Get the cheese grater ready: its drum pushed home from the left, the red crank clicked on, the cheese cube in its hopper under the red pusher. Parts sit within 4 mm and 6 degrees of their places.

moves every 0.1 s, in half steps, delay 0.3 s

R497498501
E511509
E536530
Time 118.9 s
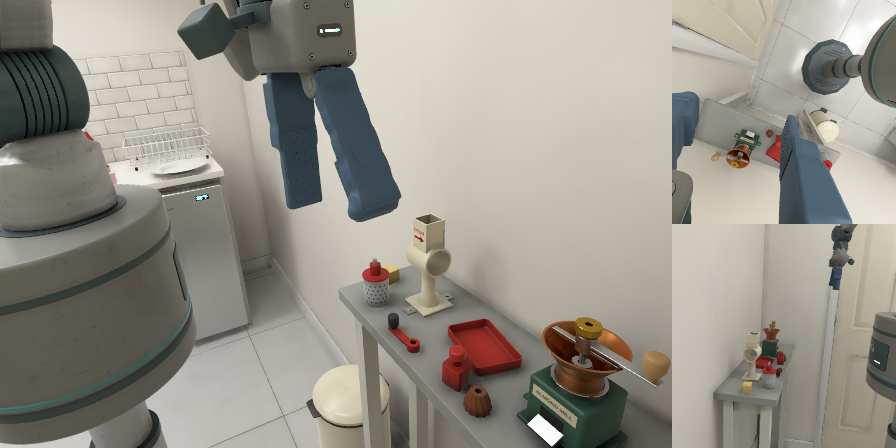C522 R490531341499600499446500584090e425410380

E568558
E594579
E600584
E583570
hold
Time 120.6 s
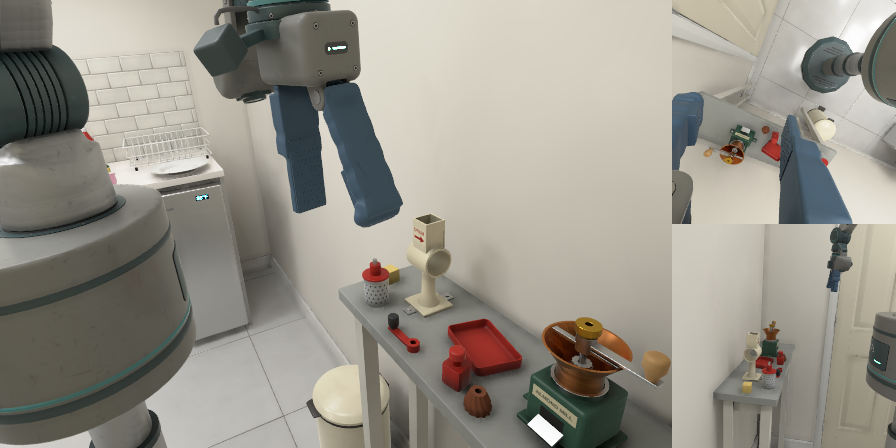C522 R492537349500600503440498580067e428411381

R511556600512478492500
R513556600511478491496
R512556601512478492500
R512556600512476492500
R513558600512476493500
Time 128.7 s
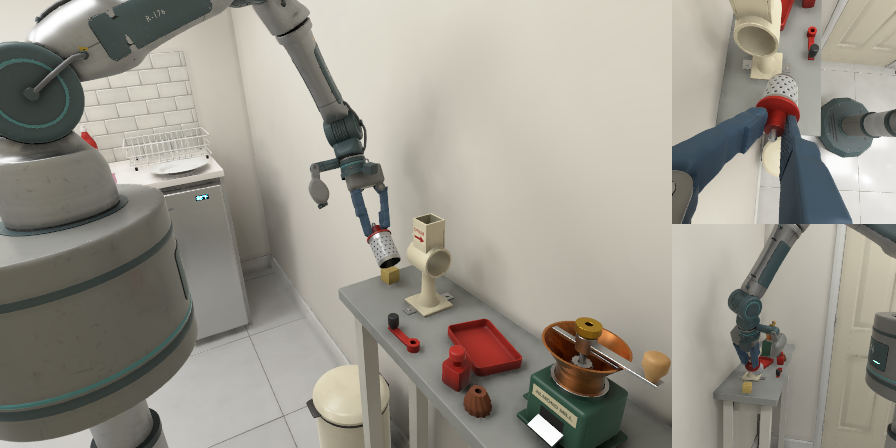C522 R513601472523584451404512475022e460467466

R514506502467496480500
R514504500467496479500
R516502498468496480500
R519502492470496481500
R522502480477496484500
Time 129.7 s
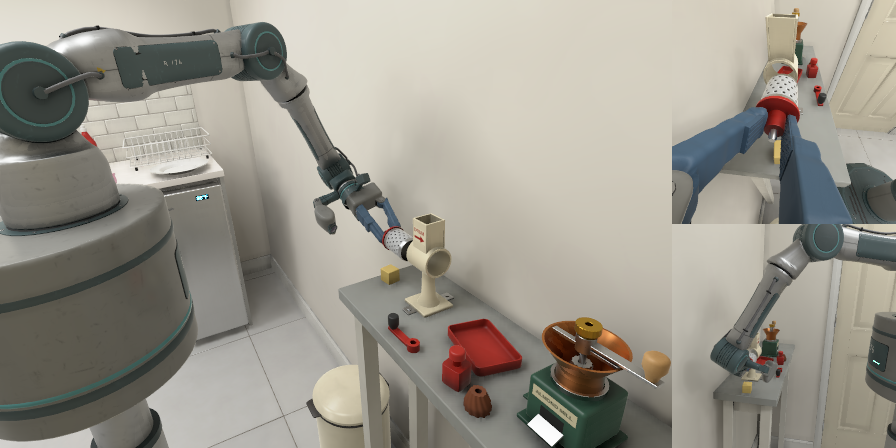C522 R522604470545543422411524462022e457498477

R498498498
hold
R500498496
R500498494
hold
hold
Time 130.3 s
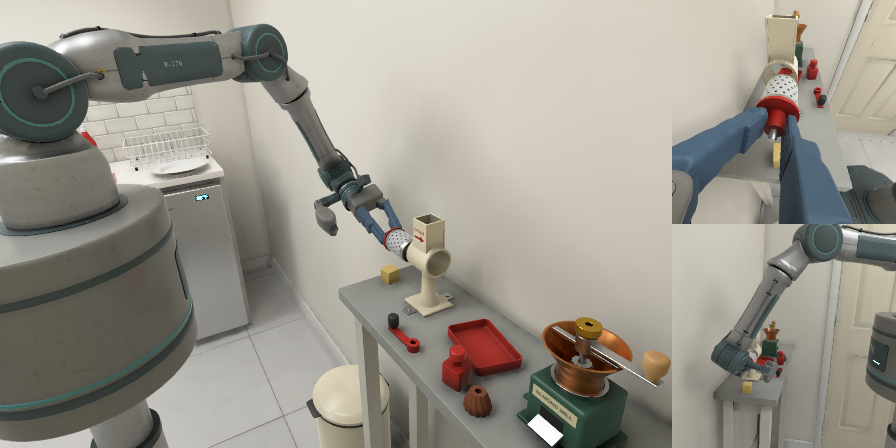C522 R522604470545543422411524462022e457498477

hold
R510492490498498498500
R518490484496498496500
R519490479496500496500
R513494478
R513496473
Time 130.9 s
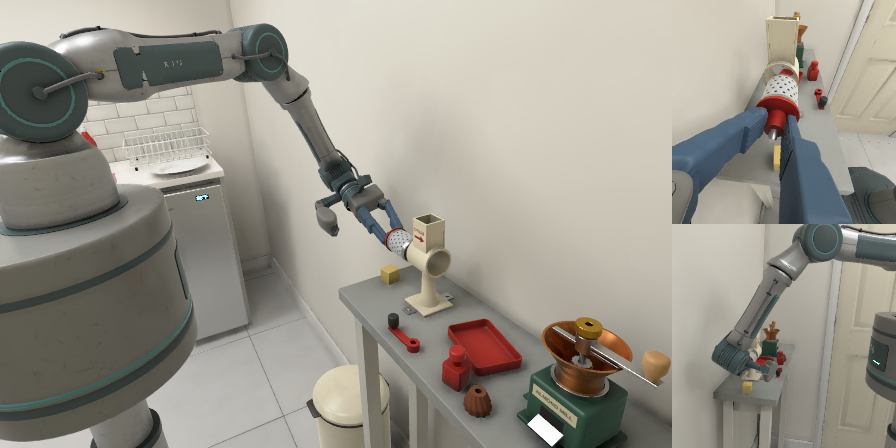C522 R524603468546542422411524460022e458498477

R514496465
R518496457
R519496451
R519498451
R518496457
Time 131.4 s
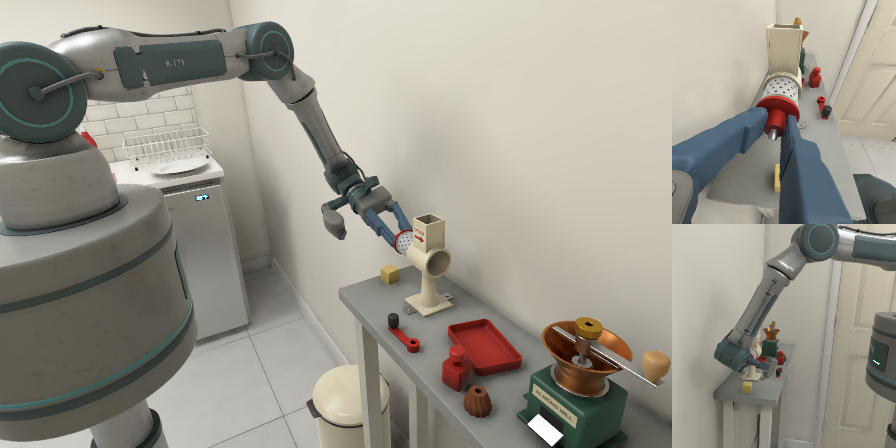C522 R528602461546541421411525461022e462497473

R512496467
R509496477
R503498488
hold
hold
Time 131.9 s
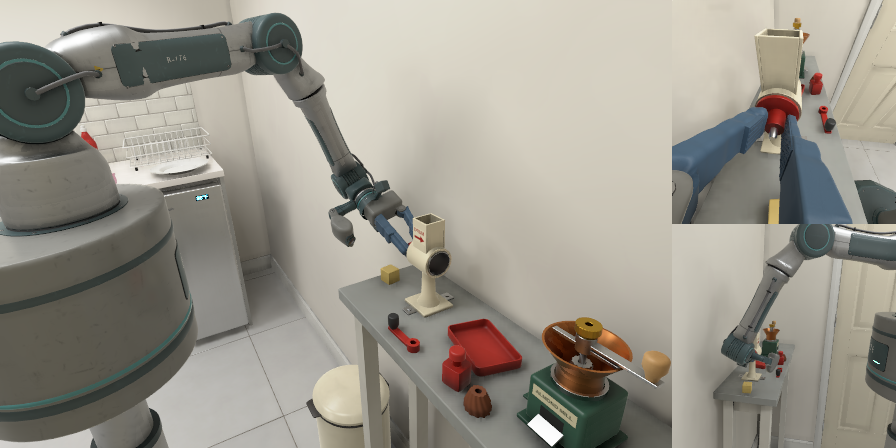C522 R532602452546541421411525461022e466495469

R496498496500500500518
R494498496
hold
R498498498
hold
hold
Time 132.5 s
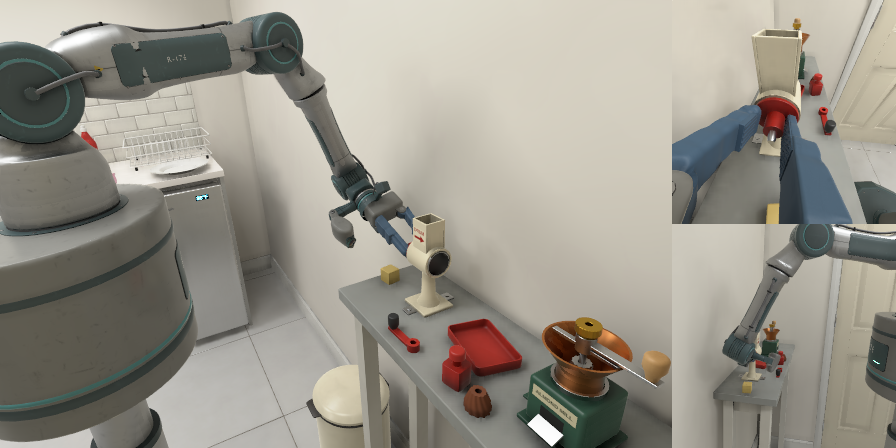C522 R532602451546541421412524460040e466494469

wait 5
R498496500
hold
hold
hold
R485496521502500502500
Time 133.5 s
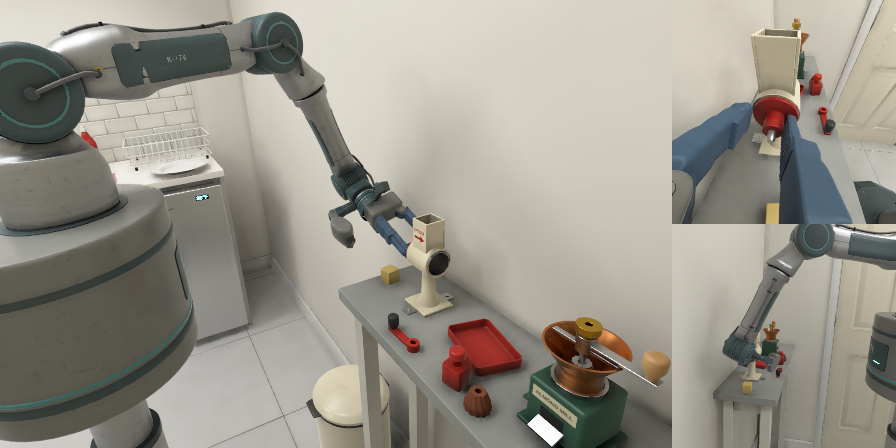C522 R531602452546541421411525460040e466494469

R470494542506500506500
R458486544513500515500
R455480527521500523500
R458476509527500529500
R462476496527500531500
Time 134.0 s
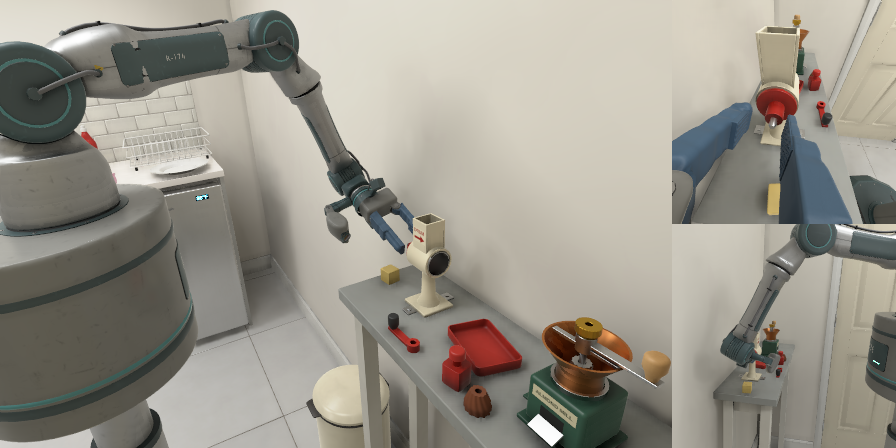C522 R527602458544546423410522461040e463491471

R465476490527500531500
R468476489528498531500
R469474485529498531500
R471474480528498530500
R473474475528498529500
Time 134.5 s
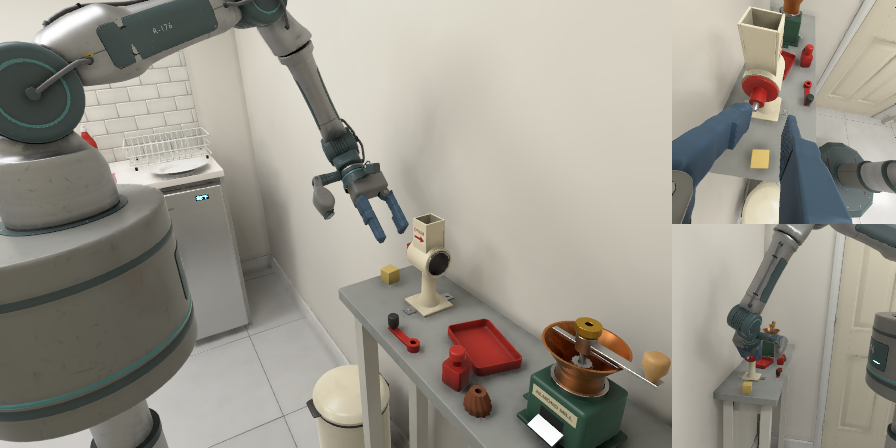C522 R517596459530571437407506463040e461469465

R478474470527496530500
R484472462529494530500
R490476451529492529500
R496488436530492524500
R506504421532492521500
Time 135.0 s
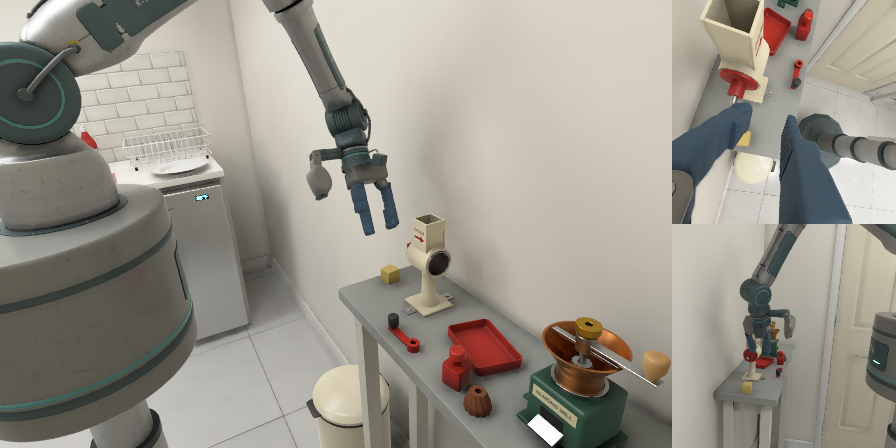C522 R511590452511589457409491459040e463452450

R515524412531492518500
R520540405531492513500
R521554406532492509500
R523558409532494505500
R524562413528494504500
